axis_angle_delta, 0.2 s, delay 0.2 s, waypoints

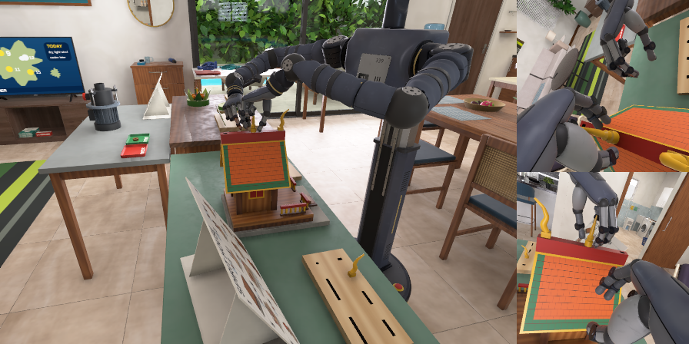R 506 -218 289, -3 50 -87, 67 65 35, 38, tips 15 20 124, 24 73 126, 6 73 125, -10 40 66, -22 39 60. L 552 -74 337, 20 -1 -98, -40 91 -9, 32, tips 15 -23 124, 24 -70 125, 7 -71 126, -10 -41 63, -22 -40 57. Base. Camera 1028 725 632, -47 -76 -44, -85 52 1

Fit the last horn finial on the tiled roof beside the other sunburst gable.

right position: 0.0 0.0 0.0; rotation: -0.81 -0.52 0.26 0.7; gripper: 3.9; thumb: 0.0 -0.1 0.0; index: 0.0 -0.1 0.0; ring: 0.0 0.0 0.0; little: 0.0 0.0 0.0
left position: 0.0 0.3 5.6; gripper: 3.1; thumb: 0.0 0.0 0.0; index: 0.0 0.0 0.0; middle: 0.0 0.0 0.0; ring: 0.0 0.0 0.3; little: 0.1 0.0 0.2
base: 0.0 0.0 0.0
